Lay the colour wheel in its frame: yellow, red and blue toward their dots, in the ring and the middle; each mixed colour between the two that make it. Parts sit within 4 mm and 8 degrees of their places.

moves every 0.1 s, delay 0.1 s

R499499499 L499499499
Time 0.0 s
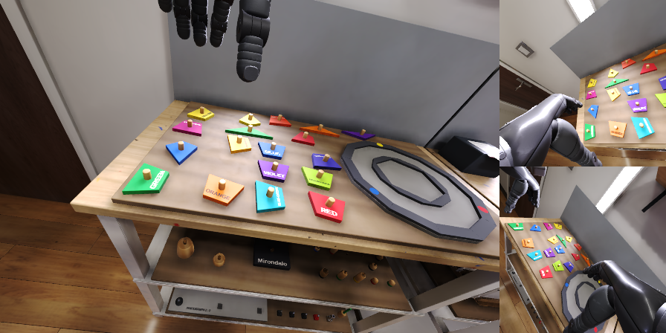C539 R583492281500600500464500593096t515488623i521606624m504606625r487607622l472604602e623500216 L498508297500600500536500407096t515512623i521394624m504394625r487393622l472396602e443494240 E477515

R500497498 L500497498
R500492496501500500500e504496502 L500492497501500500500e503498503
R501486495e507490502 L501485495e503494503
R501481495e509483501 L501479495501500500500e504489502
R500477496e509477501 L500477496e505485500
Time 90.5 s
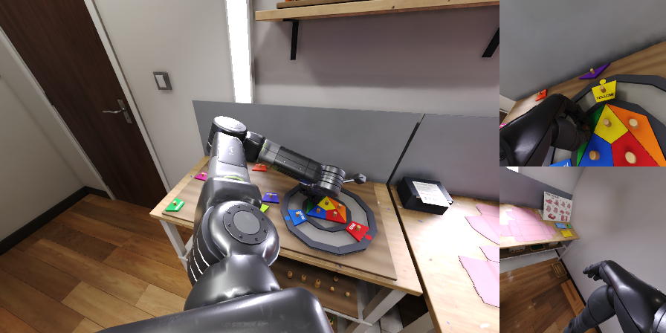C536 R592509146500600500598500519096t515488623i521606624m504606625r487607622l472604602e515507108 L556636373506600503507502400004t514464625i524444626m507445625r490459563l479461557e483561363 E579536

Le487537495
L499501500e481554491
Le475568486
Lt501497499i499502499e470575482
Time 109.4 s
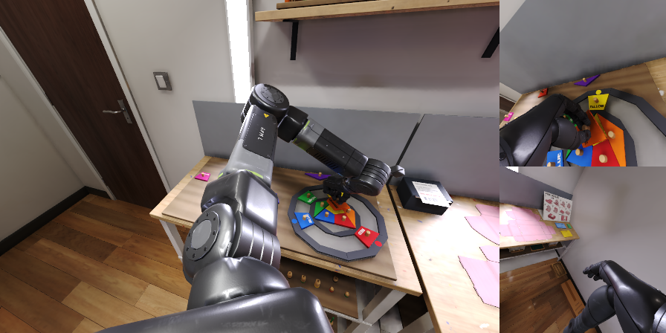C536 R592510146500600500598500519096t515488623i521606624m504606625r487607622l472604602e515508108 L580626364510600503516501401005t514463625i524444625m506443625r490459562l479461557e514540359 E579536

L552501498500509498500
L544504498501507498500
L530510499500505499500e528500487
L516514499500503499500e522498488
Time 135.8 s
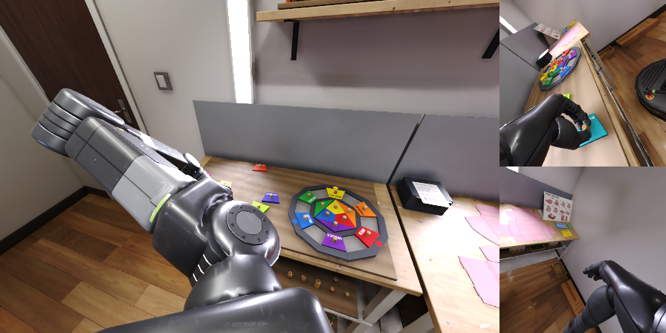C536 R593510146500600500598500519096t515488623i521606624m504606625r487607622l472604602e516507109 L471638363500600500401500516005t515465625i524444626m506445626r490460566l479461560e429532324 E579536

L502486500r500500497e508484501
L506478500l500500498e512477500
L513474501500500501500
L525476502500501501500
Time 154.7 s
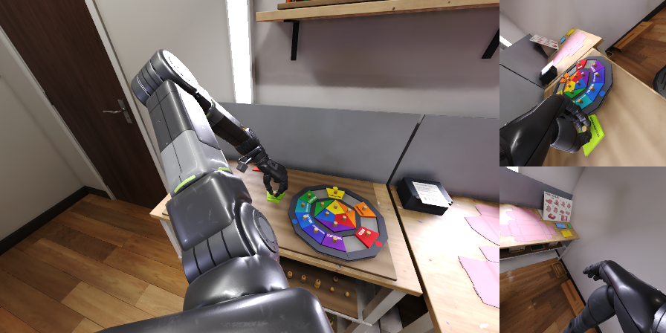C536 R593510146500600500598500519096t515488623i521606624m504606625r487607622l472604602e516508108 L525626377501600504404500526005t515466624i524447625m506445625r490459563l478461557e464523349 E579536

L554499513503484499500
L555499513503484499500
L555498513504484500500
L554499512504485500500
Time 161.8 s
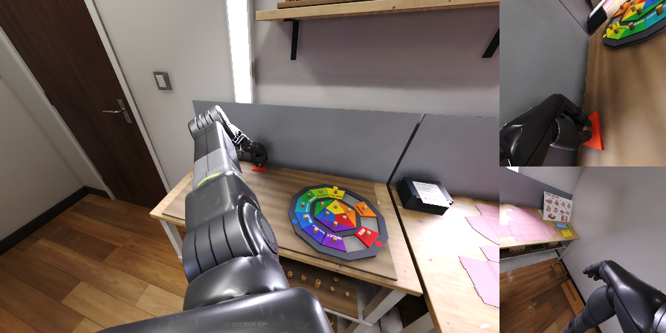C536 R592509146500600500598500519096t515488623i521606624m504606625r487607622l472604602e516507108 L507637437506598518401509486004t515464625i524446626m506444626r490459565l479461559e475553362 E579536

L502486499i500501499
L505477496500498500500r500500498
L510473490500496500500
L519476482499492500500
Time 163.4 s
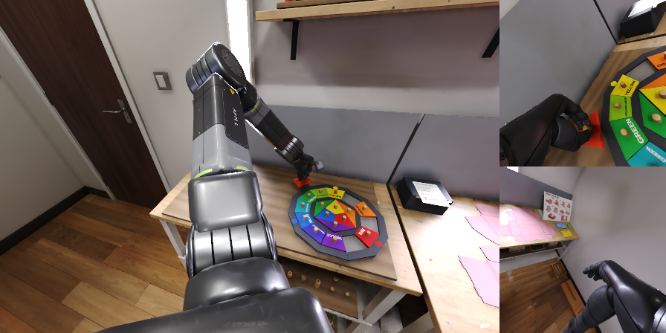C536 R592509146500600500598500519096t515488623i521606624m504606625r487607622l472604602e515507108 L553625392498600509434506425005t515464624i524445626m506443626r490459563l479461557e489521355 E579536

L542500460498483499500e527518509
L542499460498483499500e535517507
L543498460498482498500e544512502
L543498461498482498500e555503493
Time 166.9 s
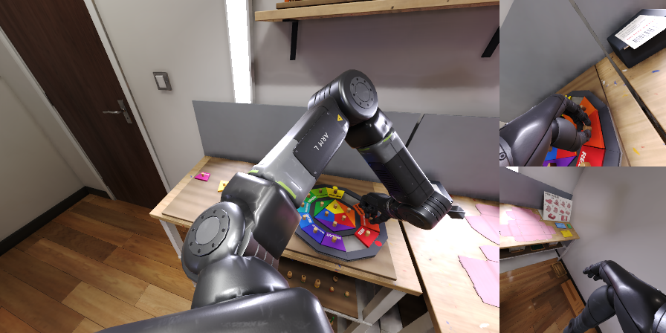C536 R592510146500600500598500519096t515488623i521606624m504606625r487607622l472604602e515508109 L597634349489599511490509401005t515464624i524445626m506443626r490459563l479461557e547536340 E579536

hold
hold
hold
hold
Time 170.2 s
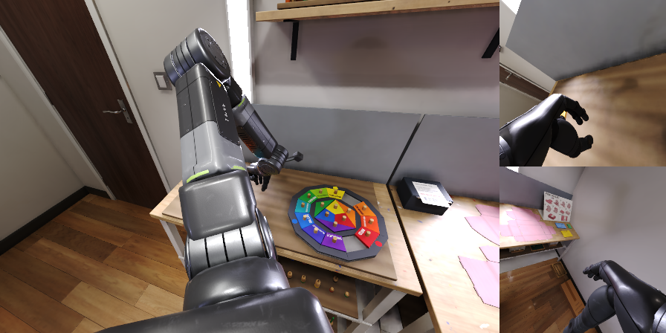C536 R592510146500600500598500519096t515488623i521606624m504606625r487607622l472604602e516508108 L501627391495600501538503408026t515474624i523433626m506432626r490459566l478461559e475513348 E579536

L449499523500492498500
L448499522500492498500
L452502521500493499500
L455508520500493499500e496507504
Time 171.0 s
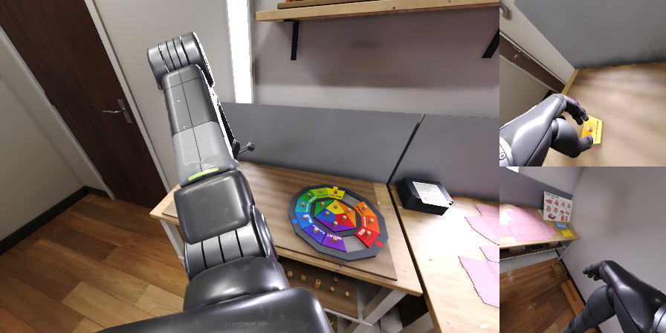C536 R593509146500600500598500519096t515488623i521606624m504606625r487607622l472604602e516507108 L467632406500600500554499416026t515474624i523433626m506432626r490459566l478461559e470516348 E579536

hold
hold
hold
hold
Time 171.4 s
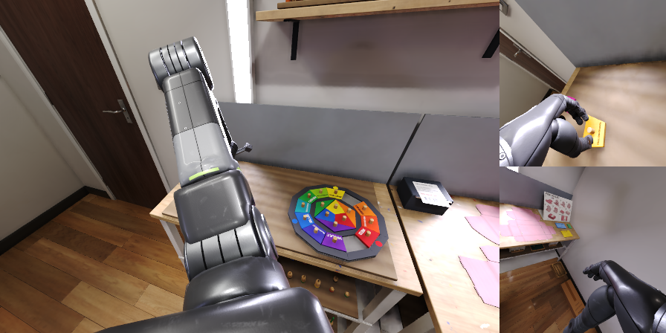C536 R593509146500600500598500519096t515488623i521606624m504606625r487607622l472604602e516507108 L467633406500600500554500416026t515474624i523433626m506432626r490459566l478461559e470516348 E579536

hold
L502499499
L502498498
hold
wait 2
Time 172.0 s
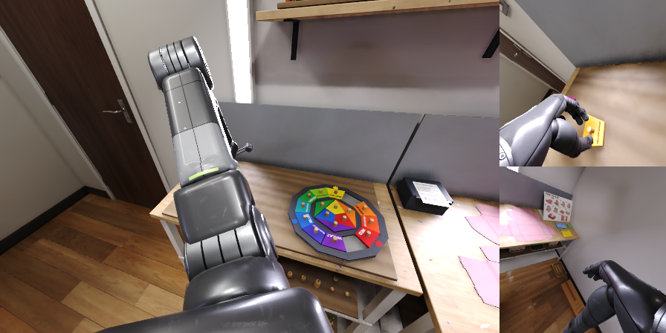C536 R593509146500600500598500519096t515488623i521606624m504606625r487607622l472604602e516507108 L467632406500600500554500416026t515474624i523433626m506432626r490459566l478461559e470516348 E579536

L501506500t500496500i500505500m500504500
L501512500t500495500i500507500m500506500
L501512500t500495500i500507500m500506500
L501507501t500495500i500507499m500506499
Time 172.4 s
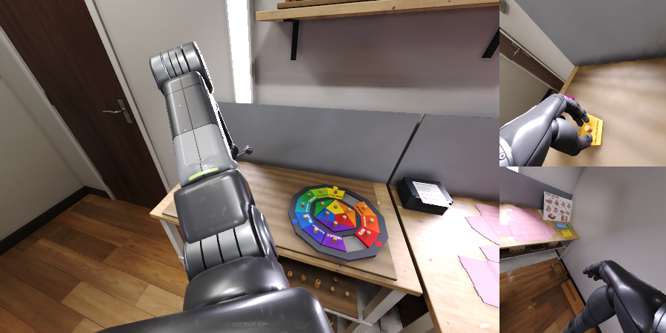C536 R593509146500600500598500519096t515488623i521606624m504606625r487607622l472604602e516507108 L467636406500600500554500416016t515470624i523439626m506438626r490459566l478461559e469519350 E579536

Lt500495500i500507499m500506499
Lt500495500i500506500m500506500
Lt500495500i500505500m500505500
Lt500500499i500505500m500502500
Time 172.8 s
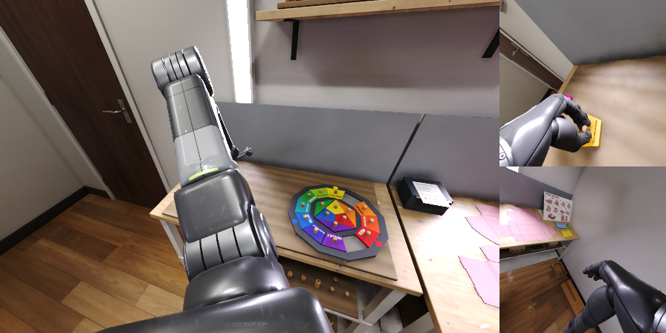C536 R593509146500600500598500519096t515488623i521606624m504606625r487607622l472604602e516507108 L467637406500600500554500416005t515465625i524446626m506444626r490459566l478461559e469520350 E579536

Lt500496499i500501499m500501499r500500499
L501498499r500500498l501500499
L501493499t501494499i499501499m500502499l501500498
L502486499r500500498
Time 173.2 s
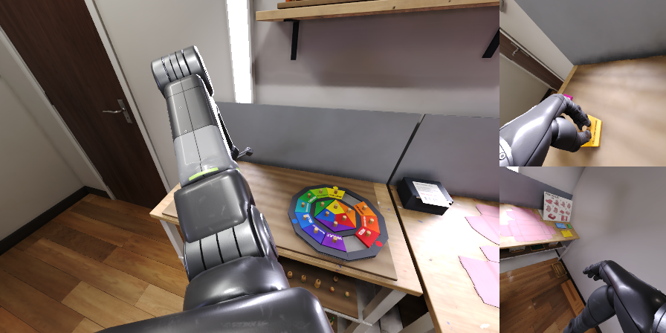C536 R593509146500600500598500519096t515488623i521606624m504606625r487607622l472604602e516507108 L467636406500600500554500416004t515464625i524446626m506443626r490459564l479461558e469519349 E579536

L507477498500503500500
L514473497500507501500
L526476494500514501500
L539483491500520501500
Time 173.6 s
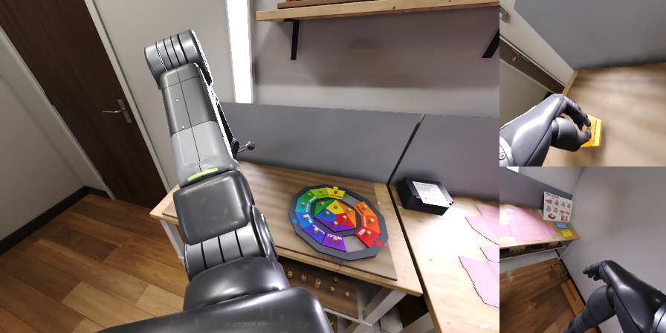C536 R593509146500600500598500519096t515488623i521606624m504606625r487607622l472604602e516507108 L472627405499600500546500411004t515464625i524446626m506444626r490459563l479461557e470512345 E579536

L550491488501526501500
L555496487501529501500
L559499487501532501500e498503501
L559500487501532501500
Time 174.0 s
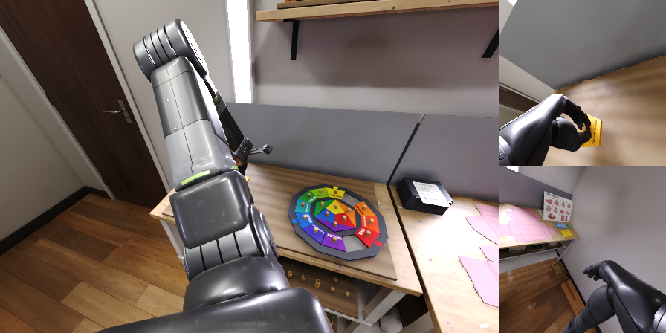C536 R592509146500600500598500519096t515488623i521606624m504606625r487607622l472604602e516507108 L493625400498600501508502400004t515464625i524446626m506444626r490459563l479461557e469511344 E579536

L559500486501531501500
L559499486501531501500
L559499486501531501500
L559499486501532501500
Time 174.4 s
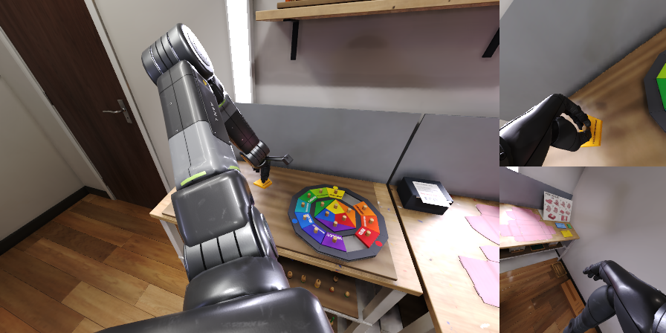C536 R592509146500600500598500519096t515488623i521606624m504606625r487607622l472604602e516507108 L516625395497600504465503406004t515464625i524446626m506444626r490459563l479461557e471514347 E579536

L558499487501531500500
L558499487502531500500
L558499487502531499500
L558499486501531500500
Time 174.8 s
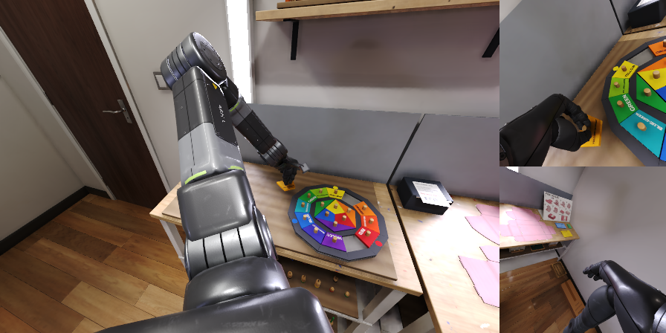C536 R592509146500600500598500519096t515488623i521606624m504606625r487607622l472604602e516507108 L539625389499600507429504430004t515464625i524446626m506444626r490459563l479461557e477518351 E579536

L558499487501531500500
L558500486501531499500
L559499487502532499500
L559499487502532499500
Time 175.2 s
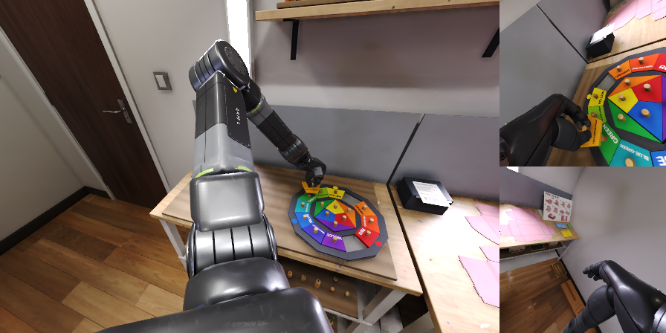C536 R592509146500600500598500519096t515488623i521606624m504606625r487607622l472604602e515507108 L562625384502600509406505467004t515464625i524446626m506444626r490459563l479461557e490521355 E579536

L558499487501531499500
L557500487501530498500e537520507
L553501489501528498500e532522506
L545505491501524498500
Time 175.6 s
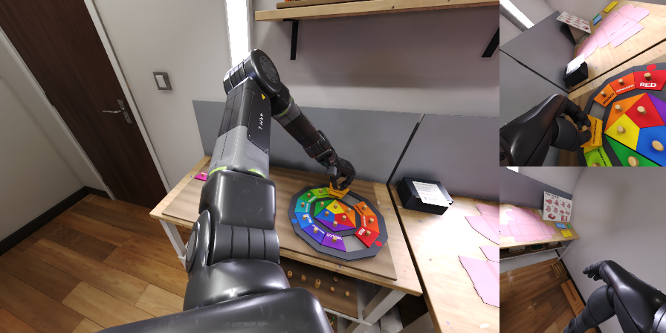C536 R592510146500600500598500519096t515488623i521606624m504606625r487607622l472604602e515508108 L585626379507599509401506509004t515464625i524446626m506444626r490459563l479461557e505527357 E579536

L530510494500517499500
L516515497500509499500
L506511499
hold
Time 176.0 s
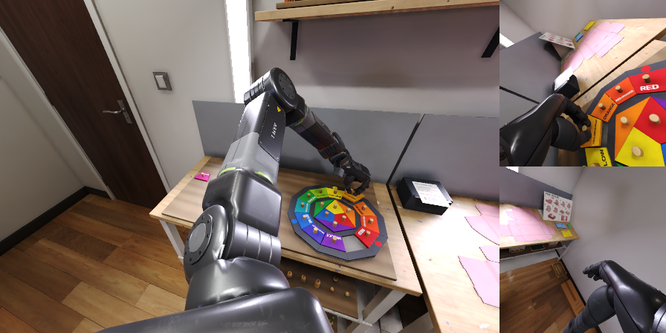C536 R592510146500600500598500519096t515488623i521606624m504606625r487607622l472604602e515508108 L593631377509599508404507525004t515464625i524446626m506444626r490459563l479461557e512535358 E579536

hold
hold
hold
L501502499500501500500t499496499m500503499r500500499l500499499
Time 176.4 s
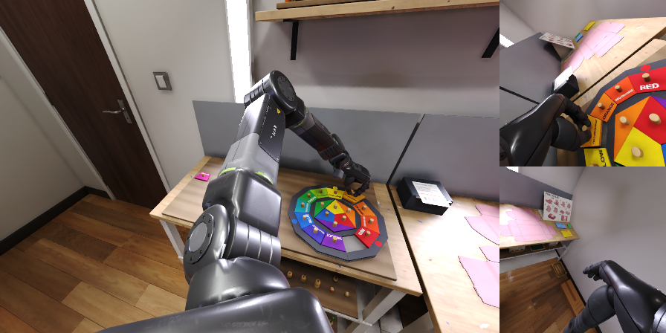C536 R592510146500600500598500519096t515488623i521606624m504606625r487607622l472604602e515508108 L593631377510599508403508525004t515464625i524446626m506444626r490459563l479461557e512535358 E579536

L501504499501502500500
L501507500501502500500
L501507500
L499505498
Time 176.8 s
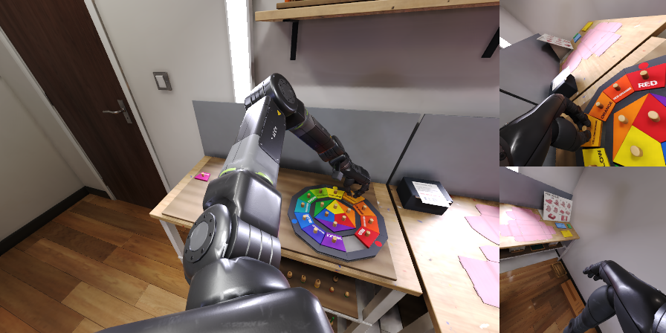C536 R592510146500600500598500519096t515488623i521606624m504606625r487607622l472604602e515508108 L594633377510599508404507527004t515465625i524446626m506444626r490459562l479460556e513537359 E579536

L497502497
L497500497
L499500498499500502500
L501502500495500506500
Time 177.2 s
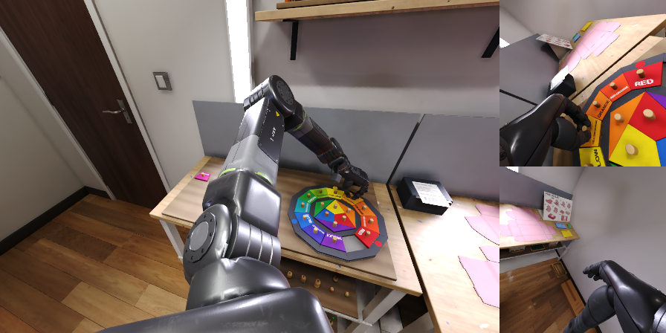C536 R592510146500600500598500519096t515488623i521606624m504606625r487607622l472604602e515508108 L593634376509599508404507527004t515465625i524446626m506444626r490459562l479460556e512537359 E579536

L504503502493500509500
L504503502495500507500
Lt501496499
hold
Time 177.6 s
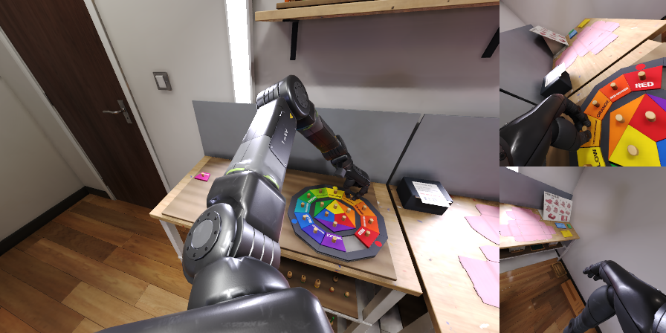C536 R592510146500600500598500519096t515488623i521606624m504606625r487607622l472604602e515508108 L593635376501600501404500527004t515465625i523447626m506444625r490459562l479460556e519537357 E579536

L500500500500500500500
L500500500
hold
Lt500498500i500501500m500501500
L500501500t499500500i500501500m500501500
Lt500501500i500499500m500499500
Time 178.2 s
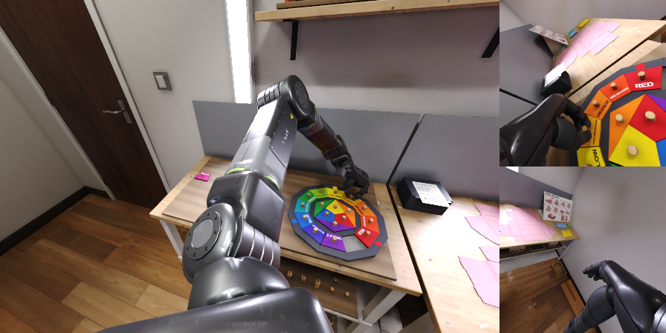C536 R592510146500600500598500519096t515488623i521606624m504606625r487607622l472604602e515508108 L593635376501600501404500527005t515465625i524446626m506444626r490459562l479460556e520537357 E579536

L500500500t500502500i500498500m500498500
L500495500t500502500i500497500m500497500
L500487499t500503500i500497500m500497500
L497481500500499500500t500507500i500489500m500492500r500500501l500500501
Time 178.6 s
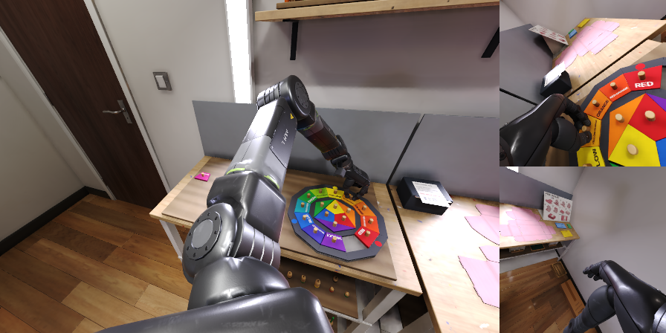C536 R592510146500600500598500519096t515488623i521606624m504606625r487607622l472604602e515508108 L593634376501600501404500527009t515467625i524444626m506442626r490459562l479460556e519536356 E579536

L489480502500497500500t500507500i500489500m500491500r500500502l500500502
L475484508500493500500t500505499
L458490513500489500500r500500502
L447495517500487500500r500500502l500500501
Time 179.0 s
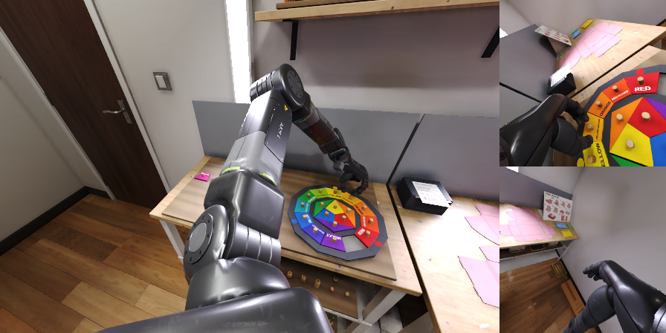C536 R592510146500600500598500519096t515488623i521606624m504606625r487607622l472604602e515508108 L586628379501600501402500521026t515474625i524433626m506433626r490459564l478460558e509529357 E579536

L443499517499486500500
L443500517499486501500l500501501
L443500516500486501500
L443499517500485501500l501501501
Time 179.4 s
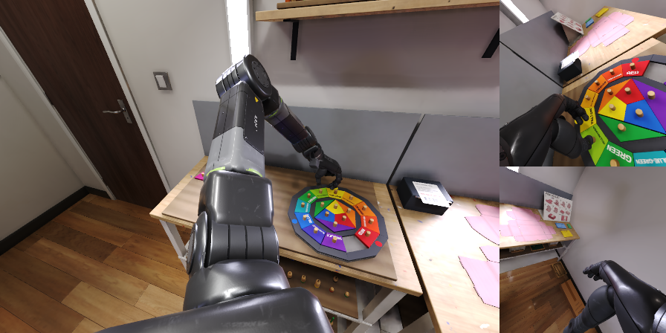C536 R592509146500600500598500519096t515488623i521606624m504606625r487607622l472604602e515508108 L564627385501600501400501501027t515474624i524433626m506432626r490460566l478461559e492525357 E579536

L443499517500485501500
L443499518500485501500t500499500
L443499518500486501500
L444500518500486501500
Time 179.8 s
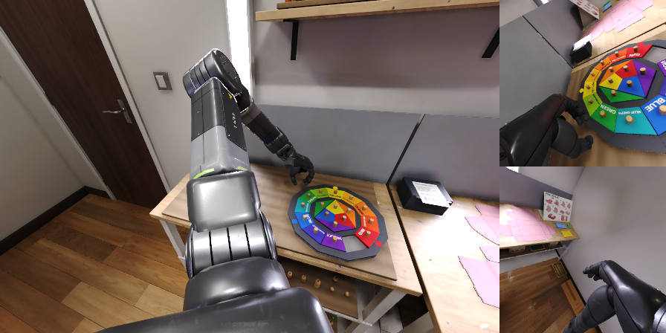C536 R592510146500600500598500519096t515488623i521606624m504606625r487607622l472604602e515508108 L541627392501600501402501481026t515474624i524433626m506432626r490460566l479461560e477523354 E579536

L444500518500486501500
L443499518500485501500
L443499517500485501500
L443499517500485501500
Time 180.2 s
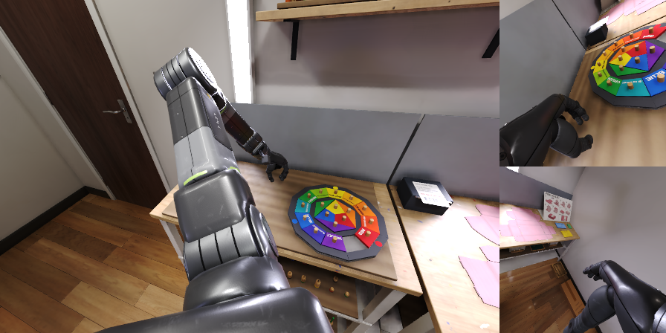C536 R592510146500600500598500519096t515488623i521606624m504606625r487607622l472604602e516507108 L518627400501600500408501461026t515474624i524433626m506432626r490460566l479461560e466521349 E579536

L444499517500486501500
L445499517500486501500
L444499517500485501500
L444499517500485500500
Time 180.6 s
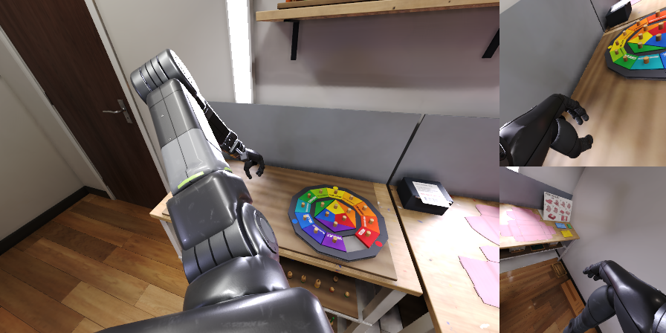C536 R593510146500600500598500519096t515488623i521606624m504606625r487607622l472604602e516507108 L495627407500600500417500444026t515474624i524433626m506432626r490460566l479461560e458522346 E579536

L444499518500486500500
L444499517500486501500
L444499517500485501500
L445499517500485500500e489511499
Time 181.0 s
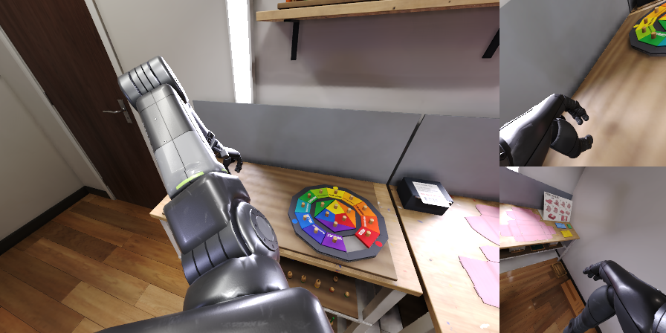C536 R593510146500600500598500519096t515488623i521606624m504606625r487607622l472604602e516507108 L472627414500600500430500428026t515474624i524433626m506432626r490460566l479461560e454524345 E579536

L444499517500485500500e490514501
L447501516500486501500e492518504
L451507515500487501500
L461511512500490501500
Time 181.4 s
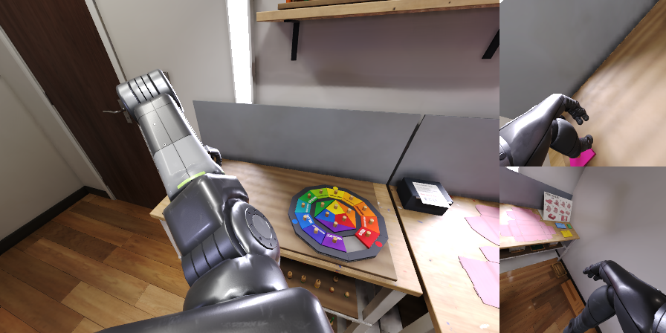C536 R593510146500600500598500519096t515488623i521606624m504606625r487607622l472604602e516507108 L450628421500600500446500416026t515474624i524433626m506432626r490460566l479461560e451532346 E579536

L472512509500493501500
L485508505501496501500
L495503501
hold
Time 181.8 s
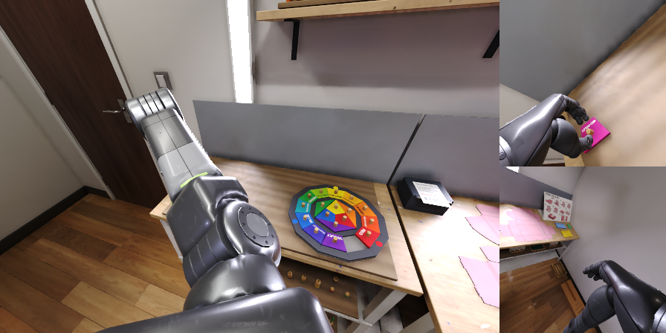C536 R593509146500600500598500519096t515488623i521606624m504606625r487607622l472604602e516507108 L439633424500600500454500411026t515474624i524433626m506432626r490460566l479461560e450538348 E579536

hold
hold
L501506500t500498500i500504499m500504499
L501512500t500496500i500507499m500506499
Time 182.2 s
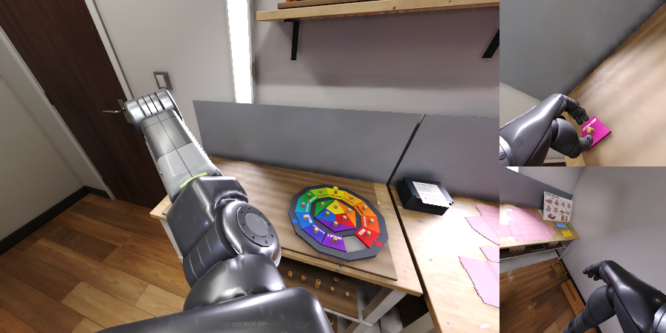C536 R593510146500600500598500519096t515488623i521606624m504606625r487607622l472604602e516507108 L439633424500600500454500411026t515474624i524433626m506432626r490460566l479461560e450538348 E579536

L501513500i500506500m500506500
L501507499t500496500i500504500m500505500
L501502499t500497500i500504500m500505500
Lt500497500i500505500m500505500
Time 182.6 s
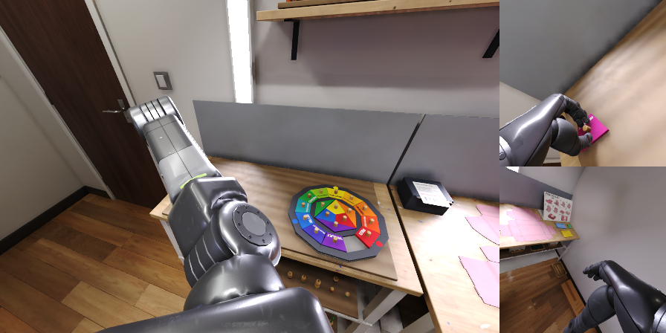C536 R593509146500600500598500519096t515488623i521606624m504606625r487607622l472604602e516507108 L439637424500600500454500411014t515469624i524440625m506440625r490460566l479461560e449541348 E579536

Lt500496500i500505500m500505500
Lt500496500i500505500m500505500
Lt500496500i500505500m500505500
L501497499t500499499i500501499m500501499
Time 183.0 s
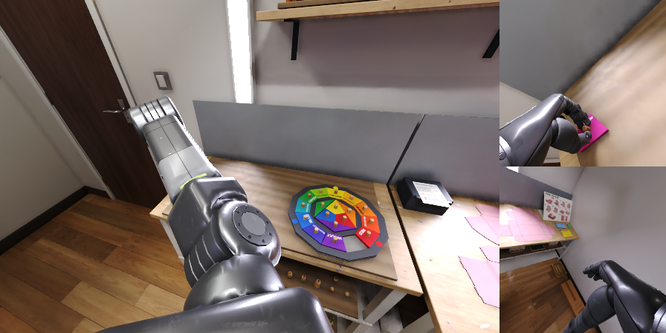C536 R593509146500600500598500519096t515488623i521606624m504606625r487607622l472604602e516507108 L439637424500600500454500411006t515466624i524445626m507445626r490460566l479461560e449541349 E579536

L501492499t500497499r500500499l500500498
L502486499i499500499r500500498
L506477496500499500500r500500497
L512473492499498500500t500498500m500502500l500499498
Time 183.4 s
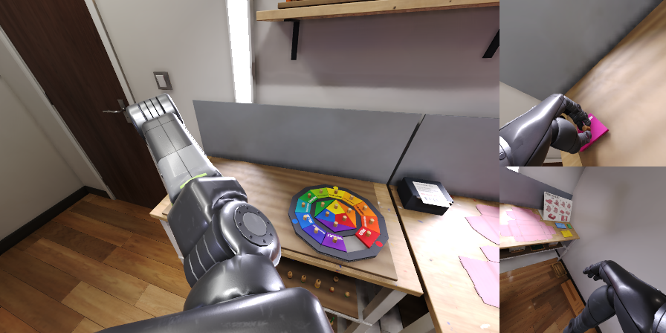C536 R593509146500600500598500519096t515488623i521606624m504606625r487607622l472604602e516507108 L439634424500600500454500411006t515465624i524445625m507445625r490460564l479461558e450537347 E579536

L522475485499497500500
L533482478499497500500
L543490471499496500500
L548495468499495500500
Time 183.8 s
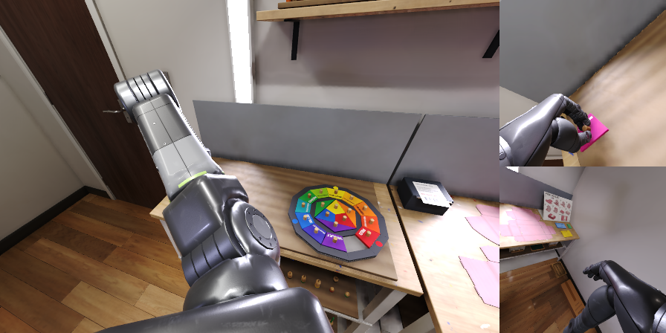C536 R593509146500600500598500519096t515488623i521606624m504606625r487607622l472604602e516507108 L449626418499600499458499409006t515466625i524445625m507445626r490460563l479460557e451523342 E579536

L550498466499495500500
L550499466499495500500
L551500465498495500500
L551500465498495500500
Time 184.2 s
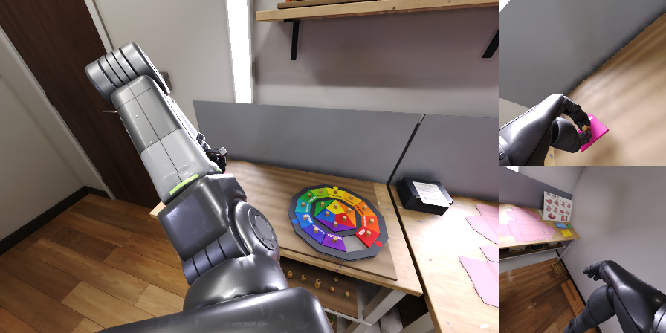C536 R593510146500600500598500519096t515488623i521606624m504606625r487607622l472604602e516507108 L468625404499600498465498406006t515466625i524445625m507445626r490460563l479460557e448516335 E579536

L551499466498495500500
L550499467499494500500
L550500466498494500500e493510502
L550500466498495500500e499511508
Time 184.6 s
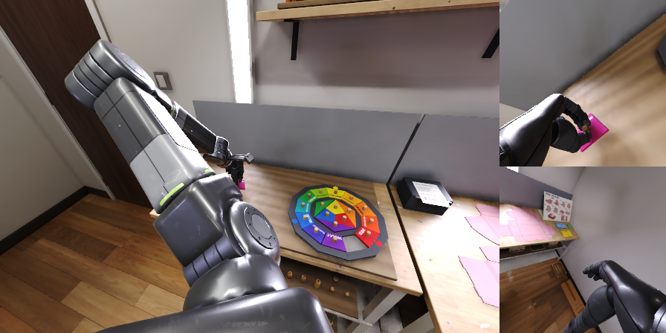C536 R593510146500600500598500519096t515488623i521606624m504606625r487607622l472604602e516507109 L488625391499600496472496404006t515466625i524445625m507445626r490460563l479460557e443519333 E579536

L549500467498495501500e505512514
L550499467499495500500e509516518
L550499467499494500500e514518523
L550500466499494500500e519522527
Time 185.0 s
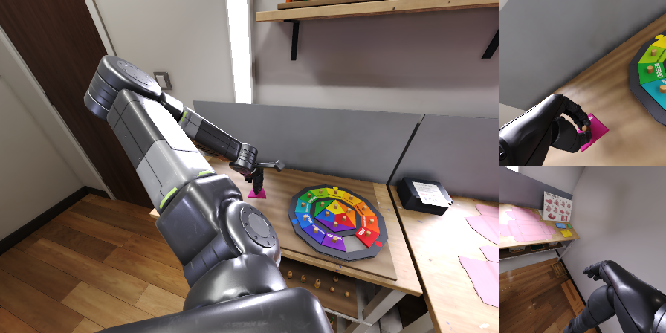C536 R593510146500600500598500519096t515488623i521606624m504606625r487607622l472604602e516507108 L508625377500600494479494402006t515466625i524445625m507445626r490460563l479460557e447525340 E579536

L550500466498494500500
L550500467498495500500
L550500467499495501500
L549500467499495501500
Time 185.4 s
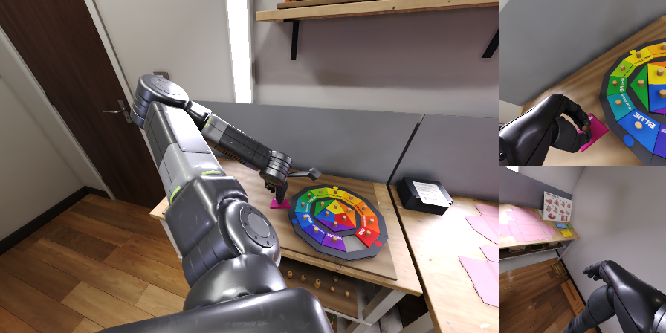C536 R593510146500600500598500519096t515488623i521606624m504606625r487607622l472604602e516507108 L527625364500600492487492401006t515466625i524445625m507445626r490460563l479460557e459537353 E579536

L550500466499494500500
L550499467499494500500
L550500467498495500500
L549500467498495500500
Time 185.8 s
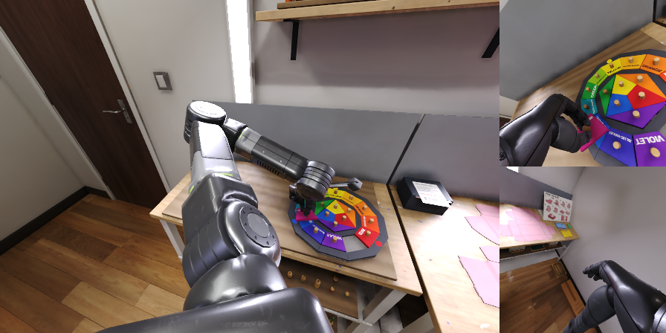C536 R592509146500600500598500519096t515488623i521606624m504606625r487607622l472604602e516507108 L547625350501600491495491401006t515466625i524445625m507445626r490460563l479460557e480557363 E579536

L549500466499495500500
L549500466499495500500
L545503469499495500500e560534490
L539506474499496500500e551521488
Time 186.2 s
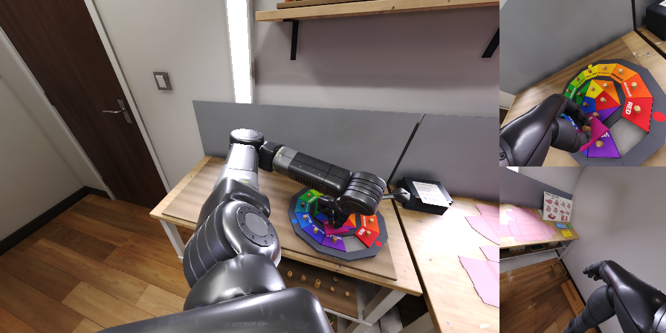C536 R592509146500600500598500519096t515488623i521606624m504606625r487607622l472604602e515508108 L566625337501599488502488401006t515466625i524445625m507445626r490460563l479460557e505575362 E579536

L526511482500497500500e534510491
L514515490e518506494
L505511497
hold
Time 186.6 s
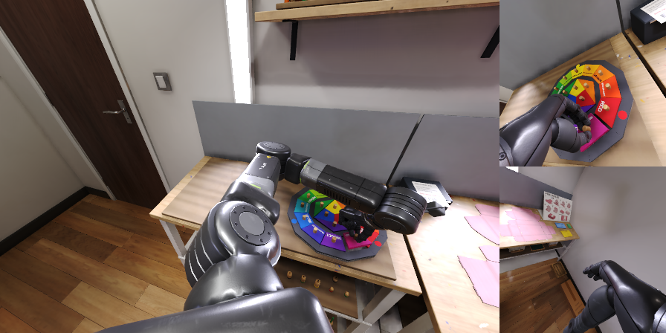C536 R592510146500600500598500519096t515488623i521606624m504606625r487607622l472604602e515508108 L575630330501599488505488401006t515466625i524445625m507445626r490460563l479460557e514579359 E579536

hold
L500500500
hold
hold
hold
